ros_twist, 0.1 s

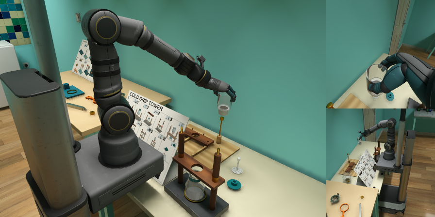R 467 -130 353, 63 10 -77, 15 -99 -1, 48, tips 13 10 105, 17 71 105, 3 71 105. Base. Camera -269 -590 708, 60 67 -44, 74 -67 -1

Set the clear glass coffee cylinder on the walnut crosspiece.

twist: {linear: {x: -0.080, y: -0.192, z: 0.001}, angular: {x: 0.01, y: 0.00, z: -0.40}}
gripper: {position: 0.034}
thumb: {thumb_x: 0.000, thumb_y: 0.000, thumb_z: 0.000}
index: {index_x: 0.000, index_y: 0.000, index_z: 0.000}
middle: {middle_x: 0.000, middle_y: 0.000, middle_z: 0.000}
cmd_vel: {linear: {x: 0.000, y: 0.000}, angular: {z: 0.00}}
